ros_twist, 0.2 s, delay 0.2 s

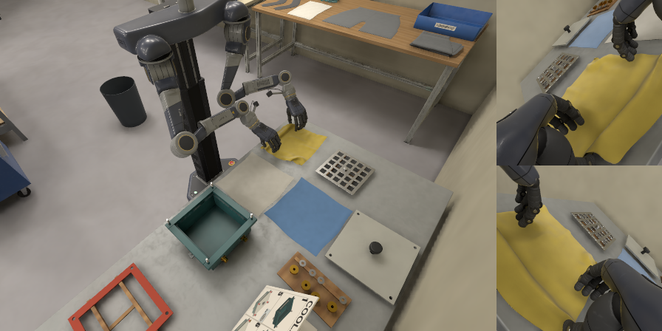R 424 45 29, 13 4 -99, 94 31 14, 44, tips 15 17 124, 21 76 125, 4 76 125, -13 77 122, -28 79 109. L 422 231 30, 13 -6 -99, -92 36 -14, 44, tips 15 -17 124, 21 -77 126, 4 -76 125, -13 -77 121, -28 -79 109. Base. Camera 976 -631 916, -47 44 -76, 73 68 -5

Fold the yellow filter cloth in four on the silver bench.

right_twist: {linear: {x: 0.056, y: -0.008, z: 0.035}, angular: {x: -0.03, y: 0.07, z: -0.05}}
right_gripper: {position: 0.044}
right_thumb: {thumb_x: 0.000, thumb_y: 0.000, thumb_z: 0.000}
right_index: {index_x: 0.000, index_y: 0.000, index_z: 0.000}
right_middle: {middle_x: 0.000, middle_y: 0.000, middle_z: 0.000}
right_ring: {ring_x: 0.000, ring_y: 0.000, ring_z: 0.000}
right_little: {little_x: 0.000, little_y: 0.000, little_z: 0.000}
left_twist: {linear: {x: 0.054, y: 0.008, z: 0.034}, angular: {x: 0.02, y: 0.05, z: 0.04}}
left_gripper: {position: 0.044}
left_thumb: {thumb_x: 0.000, thumb_y: 0.000, thumb_z: 0.000}
left_index: {index_x: 0.000, index_y: 0.000, index_z: 0.000}
left_middle: {middle_x: 0.000, middle_y: 0.000, middle_z: 0.000}
left_ring: {ring_x: 0.000, ring_y: 0.000, ring_z: 0.000}
left_little: {little_x: 0.000, little_y: 0.000, little_z: 0.000}
cmd_vel: {linear: {x: 0.000, y: 0.000}, angular: {z: 0.00}}
